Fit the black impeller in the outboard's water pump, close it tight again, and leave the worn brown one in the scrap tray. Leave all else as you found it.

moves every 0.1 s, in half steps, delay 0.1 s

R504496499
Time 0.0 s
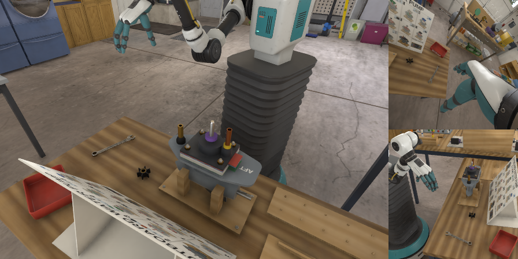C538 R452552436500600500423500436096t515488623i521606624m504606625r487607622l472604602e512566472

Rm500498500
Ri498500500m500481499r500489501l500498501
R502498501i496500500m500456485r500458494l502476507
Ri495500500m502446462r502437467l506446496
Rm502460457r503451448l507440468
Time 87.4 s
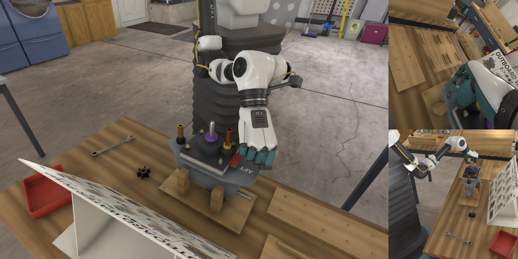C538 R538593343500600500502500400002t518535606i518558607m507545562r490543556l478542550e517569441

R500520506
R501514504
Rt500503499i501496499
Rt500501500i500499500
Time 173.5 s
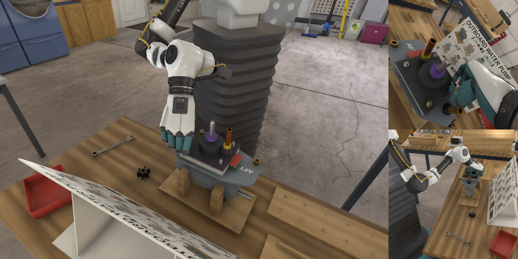C538 R494591351499600500506500400002t518534606i519558607m507543571r491541563l479539557e458553447

R506498502501532498500t500495502i499504500
R505498504500580500500
R506496502500606500500t500498500i500503500
R505496504499608502500t499506499i500495500m499500502r500500502l501500501
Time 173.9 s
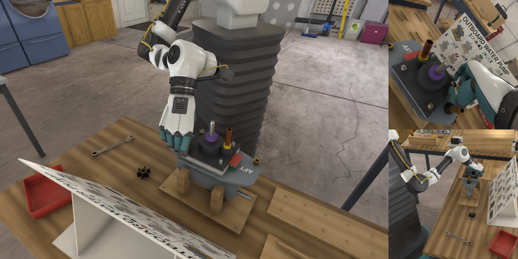C538 R495591351500600500469500405008t518530607i518562607m507543572r490540564l478539558e472562447

R504496501499576502500t499506499i500495500
R504498501499540502500
Rt500498500i500499500
R499498502500494500500t501502498i501496498m500501499r500500499l500500499
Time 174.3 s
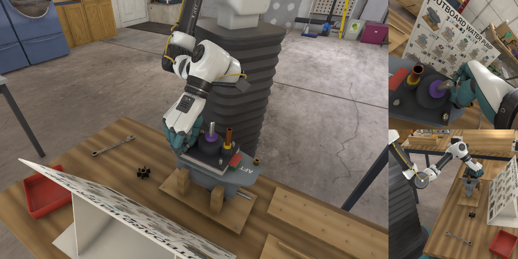C538 R495591351500600500439500421003t517533607i518559608m506543574r491540566l479539559e485567444

R500498500500456500500m500501498r500500498l500500498
R500498500500418500500t501503499i501496498r500500497
R501496498500392500500t500504499m500500498l500500498
R500496500500392500500t500503499m500500499l500500499
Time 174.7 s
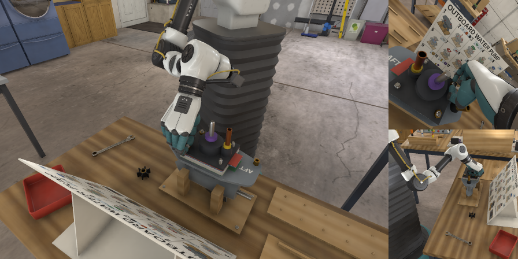C538 R495591351500600500468500405003t518533606i519559608m506544572r491540564l479539558e476564446

R502496501500424500500t500501500i500499500m500500501r500500501l500500501
Rt500499500i500501500m500500501
Rt500496501i500503500
Rt500496501
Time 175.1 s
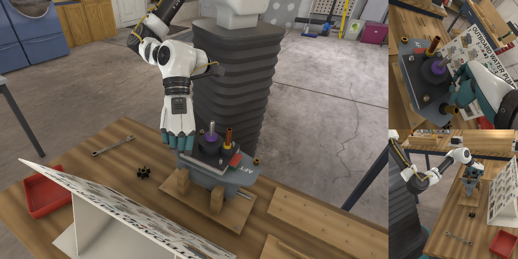C538 R495591351500600500510500400005t518532606i519560608m506544572r491540564l479539558e457552447

Rt500498500
Ri499502500m500500501r500500501
Rt499500500i499502500m500500502l500500501
hold
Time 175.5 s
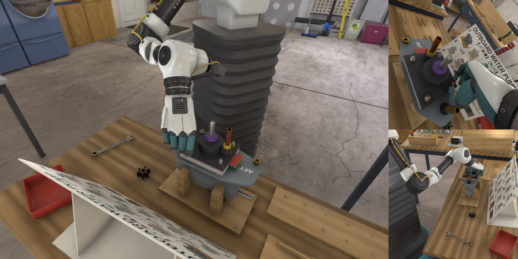C538 R495590351500600500510500400008t518530606i518562608m506544572r491540565l479539558e457552447

R502498501500498500500
Rm500500501
Rr499500501
hold
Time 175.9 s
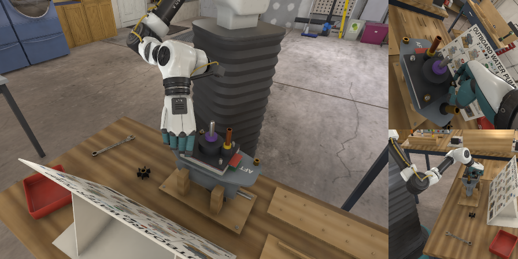C538 R495591351500600500511500401008t517530607i518564608m506544574r490540566l479539559e456551447

R502496501500522500500
R502498501500562500500
R503498503500598500500
R505498504499612502500
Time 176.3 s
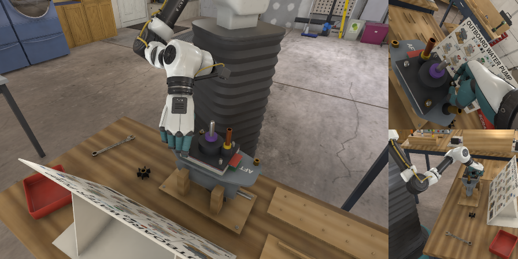C538 R494591351500600500487500401008t517530607i518564608m506544574r490540566l478539559e461556447

R505496504499594502500t500505500i500495500
R506498502499558502500
Ri501495500
Rt500501500i501495500
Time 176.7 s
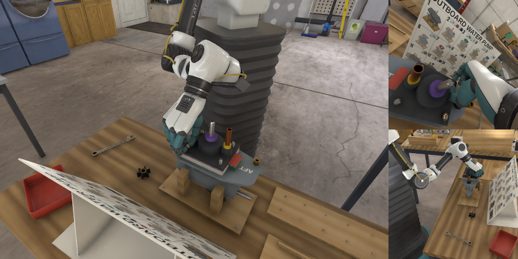C538 R495591351500600500439500421002t517534607i518559608m506544574r490540566l478539559e485567444

R499498502500476500500t500497499i500499499
R500498500500436500500t501504497i501495497m500500498r500500498l500500499
R500498500502402501500t502510494i502490493m500500497r500500497l501500497
R500496500500386500500t502515492i503487492m500500497
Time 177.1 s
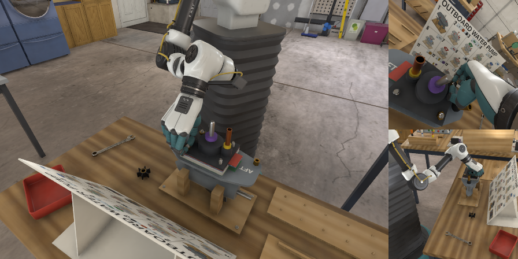C538 R495591351500600500468500405002t518533606i519557607m506544572r490540564l478539558e473563447

R502496501500404500500t500507497i501494497m500500499r500500499l501500500
R502496501498444499500t499499500i500501500m500500502r500500502l500500502
R504496501501502498500t499497500i500502500
R503496503500558500500t499496500i500504500
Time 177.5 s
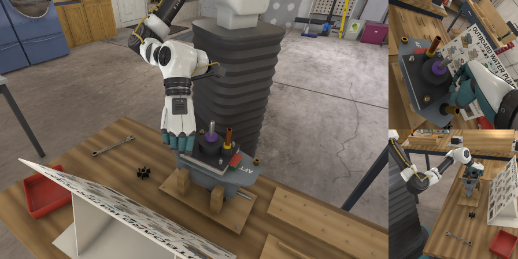C538 R495591351499600500510500401003t518533606i519558607m506543572r490540565l479539558e457552447

R505498504500596500500
R505498504500612500500t499500500i500504500
R505496504500596500500t500505500i500496500m500500501r500500501l500500501
R504496501499558502500
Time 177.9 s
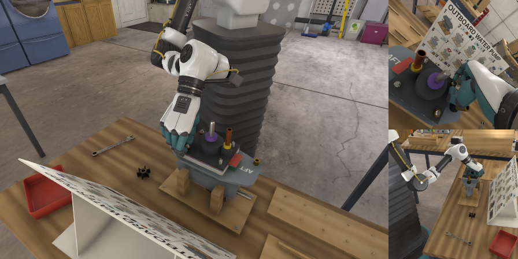C538 R495591351501600500453501412008t517530606i519562607m506544573r490540565l479539559e475564446

Rt500504500
R499498502t500501500i500499500
R499498502500476500500t501503498i501497498m500500499r500500499l501500499
R500498500500438500500m500500498r500500498l501500498
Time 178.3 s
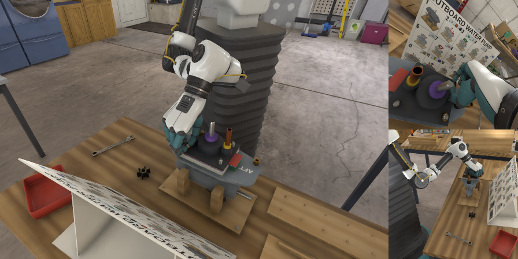C538 R495590351500600500442500419003t518533606i519559608m506543574r490540566l478539559e484566444

R500498500500402500500t500504498i500496498m500500497r500500497
R500498500500386500500l500500498
R500498500500404500500t499502499i500498499m500500499r500500499l500500499
R502498501500444500500t500499500i501500500m500500502r500500502l500500501
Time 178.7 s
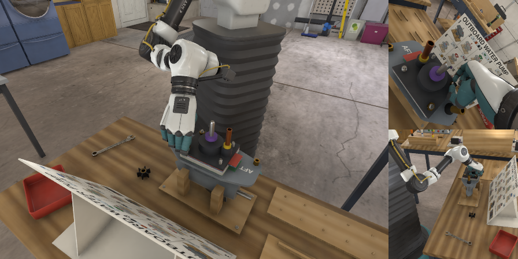C538 R494591351499600500502500400002t518534605i518559607m506544571r490540563l479539557e460554447

R506498502501500498500t500497501i500502500m500500502r500500502
R506498502501558498500t500496501i500504500
R505498504498596499500t500498500
R505496504497614501500t500499500
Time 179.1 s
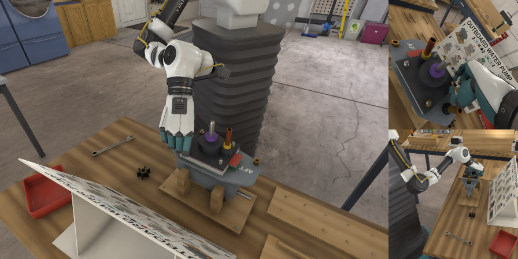C538 R494591351500600500478500402007t518531606i519562607m506544573r490540565l479539558e468560447

R505496504499594502500t500505500i500496500m500500501r500500501l500500501
R504496501500558500500
Ri500496500
Rt500501500i500501500
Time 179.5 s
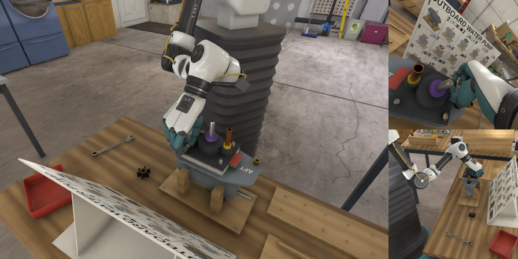C538 R495591351500600500439500420002t518534606i518559608m506543574r490540566l478539559e484566444

R499498502501476503500t500503498i500496498m500500499r500500499l501500499
R500498500501436503500t501509494i502490495m500500497r500500497l501500497
R501498498500402500500t501514492i503486492
R501496498500386500500m500500497r500500497l501500497
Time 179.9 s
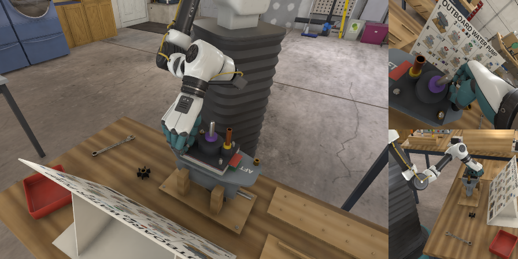C538 R495591351499600500468500405002t518534606i519558607m506543571r490540564l479539557e473563447

R502496501500404500500t501508497i501494497m500500499r500500499l501500500
R502496501500444500500t500501500i501500500m500500502r500500502l500500502
R502498501499502497500t499498500i500502500m500500502r500500502l500500502
R503498503499558497500t500496501i500504500
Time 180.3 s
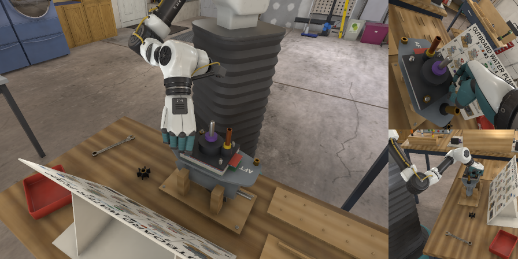C538 R495591351499600500509500400002t518534606i519558607m506543572r490540564l479539557e458553447

R503498503500596500500
R505496504500612500500t500499500m500500501
R506496502499594502500t499506499i500496501m500500502r500500502l500500502
R506496502499556502500i500496501
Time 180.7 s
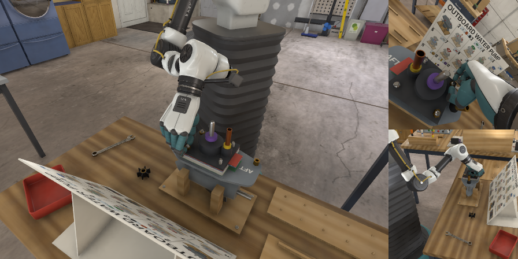C538 R495591351501600500447500415005t518532607i519561607m506543573r490540565l479539558e481566445

R502496501501522503500i500496501
R499498502500504500500t501501498i500497498r500501500
R499498502500476500500t501507496i501492495m500500498r500500498l500500498
R500498500500436500500t502513492i503488492m500500497r500500497
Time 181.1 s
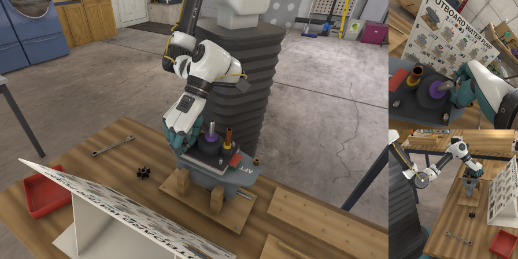C538 R495591351500600500442500419003t518533606i518558608m506543573r490540566l479539559e484566444

R500498500500402500500t502515492i503487492m500500497r500500497l501500497
R501498498500386500500t502516492i501486492m500500497r500500497
R503496499500406500500t502508497i499492496m500500499r500500499l500500499
R502496501500446500500t501500500i501500500m500500502r500500502l499500501
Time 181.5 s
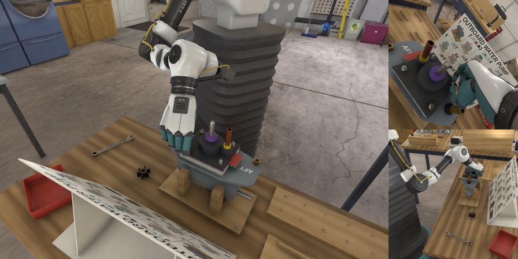C538 R494591351499600500502500400001t516534606i521558608m507543570r490540562l479539556e460554447

Rt501497500i500503500r500500502
Rt501495501i500504500
hold
Rt500499500i499503500l501500501
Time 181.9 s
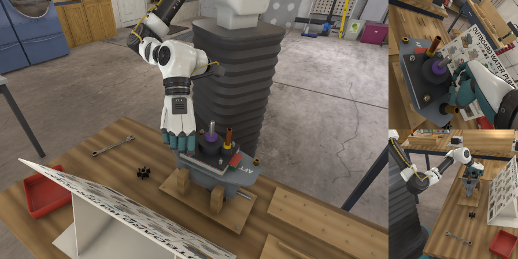C538 R495591351499600500510500401007t518530607i521561608m506543572r490540564l478539558e457552447

R502498501i498502500m500500501r500500501
Rm500500502l501500501
Rr500500501l500500501
Ri499501500
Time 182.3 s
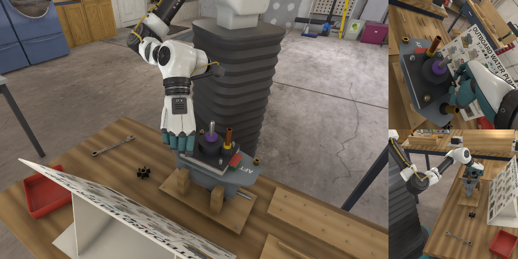C538 R495591351500600500510500401008t518531606i518564608m506543574r490540566l479539559e457552447

hold
hold
hold
R504496501
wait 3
R502498501500540500500
R501498503500582500500
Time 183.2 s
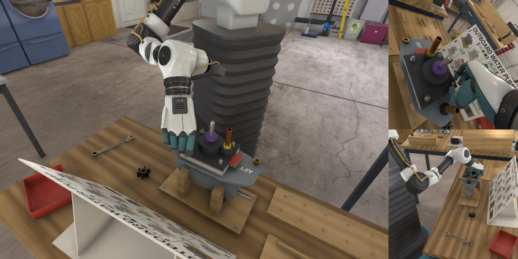C538 R495590351500600500509500400008t518531606i518564608m507543574r490540566l478539559e457552447

R505498504500610500500
R507496505500610500500t500505500i500495500
R506498502499578502500
R501498503499540502500i501495500
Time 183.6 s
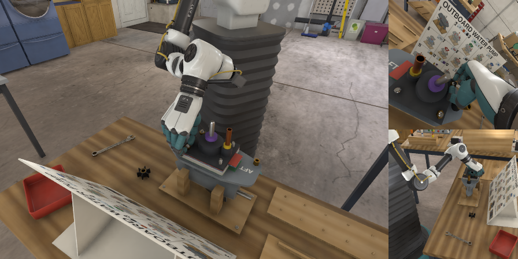C538 R495590351501600500443500418003t518534606i518561608m507543574r490540566l478539559e483566445

R497498501501510503500i500500499
R499498502502494501500t501502498i501495498m500500499
R499498502500456500500t501509494i502490495m500500497r500500497l500500497
R500498500500418500500t501513492i502486493l501500497
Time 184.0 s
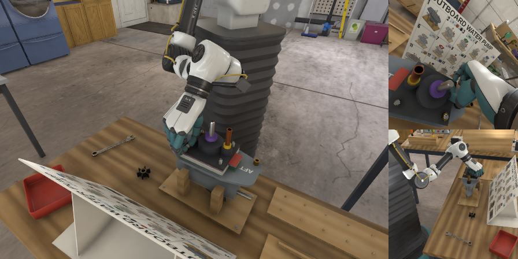C538 R495591351500600500446500416003t518534606i519559607m507543573r490540565l478539558e482566445

R500498500500392500500m500500497r500500497
R500498500500392500500t501512494i502489495
R501498503498424499500t501504498i501497498m500500501r500500501l500500501
R501498503498470499500t500499500i500502500
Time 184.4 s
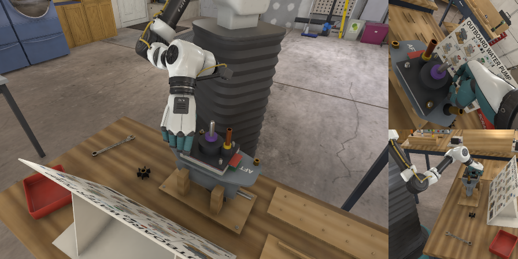C538 R495590351499600500507500400002t518534606i519558607m507543570r490540562l479539556e458553447

R503498503501532498500t500496500i499504500l499500501
R503498503500580500500
R506498502500608500500t500498500i500503500
R507496505500610500500t500505500i500496501m500500503r500501503l501500502
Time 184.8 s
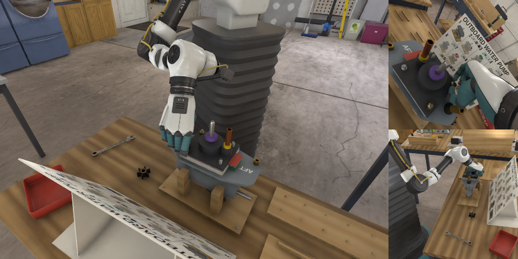C538 R495591351500600500470500405007t518530606i518562607m507543572r490540564l478539557e472562447

R506496502500578500500t500505500i500496501
R504496501499540502500i500496500
R499498502t500502500i500501499
R499498502500494500500t500503498i501494497m500500499r500500499
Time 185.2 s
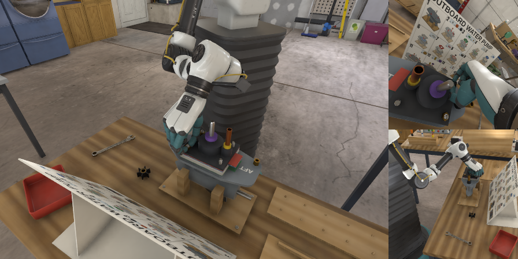C538 R495590351500600500439500421003t518534607i518560608m507543574r491541566l479539559e485567444

R499498502500456500500t501509494i502489494m500500497r499500497l500500497
R500498500500418500500t501514492i503485492
R500498500500392500500m500500497r500500497
R500498500500390500500t501512494i502489494l501500499
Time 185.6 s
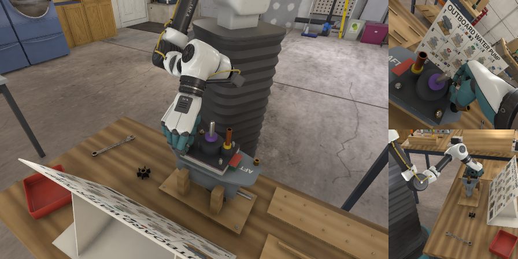C538 R495591351500600500477500403002t517534606i519559608m507543571r490540563l479539557e469561447

R502498501500424500500t501504498i501496498m500500501r500500501l501500500
R502498501500470500500t500499500i500501500l500500501
R501498503500532500500t500496500i500504500
R503498503500580500500
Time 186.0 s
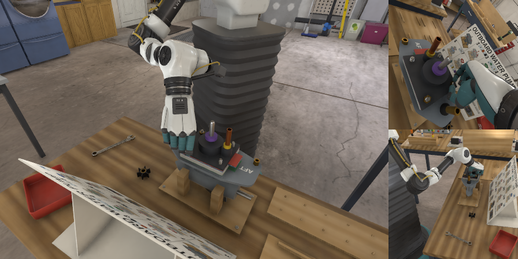C538 R495591351500600500503500400005t518532606i518560607m507543572r490540564l479539557e459554447

R505498504500608500500
R508496503500608500500t499505500i500495500m499500502r500500502l500500502
R506496502499576502500i500495500
R502496501499540502500t500504500i500495500
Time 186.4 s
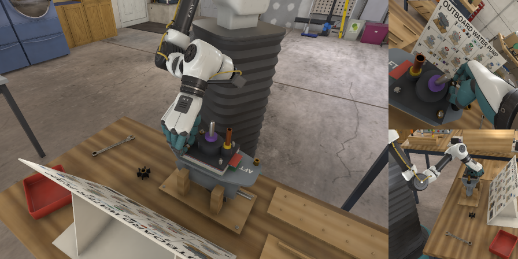C538 R495591351501600500447501415004t517532606i518560608m506543573r490540565l478539558e479565446

R499498502i500500499
R499498502500494500500t501503498i501494497m500500499r500500499l501500499
R499498502500456500500t501509494i502489494m500500497r500500497l501500497
R500498500500418500500t501511493i502487493
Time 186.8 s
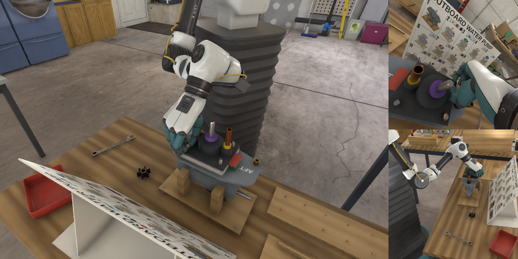C538 R495591351500600500446500416002t518534606i518559608m506543572r490540565l479539558e482566445

R501496498500392500500t501512494i503487493m500500497r500500497l501500497
R503496499500390500500t500510495i502490494
R504496499498424499500t500503499i500497499m500500501r500500501l500500501
R506498502498470499500t500498500i496502500
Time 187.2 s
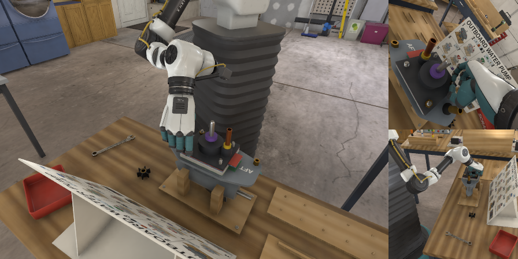C538 R495591351499600500507500400001t518534606i519558608m506543570r490540562l479539556e458553447

R504498501500532500500t500496500i499504500
R503498503500580500500i499504500
R505496504500608500500t500498500
R505496504500610500500t499504501i500495500m500500503r500500502l500500503
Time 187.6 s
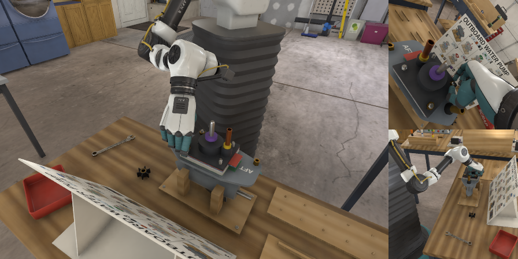C538 R495591351500600500470500405007t518531605i518562608m506543571r490540564l479539557e472562447

R506496502500578500500t499504501i501495500
R502498501499540502500t499504501i500497500r500500502l500500502
Rt500503500i500500499
R499498502500494500500t501501498i501496497
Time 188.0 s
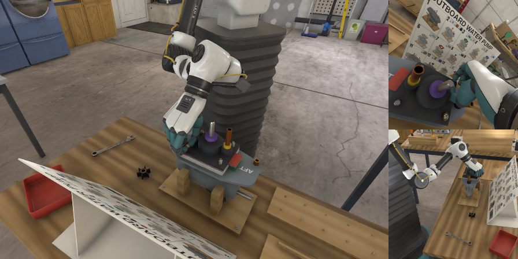C538 R495591351500600500439500421002t517534607i518560609m506543574r490540566l478539560e485567444

R500498500500458500500t501507495i502490495m500500498r500500497l501500498
R501498498500418500500t501512492i503485492m500500497
R501496498500392500500t502514492m500500497r500500497l501500497
R502496501500390500500t501511494i502489494
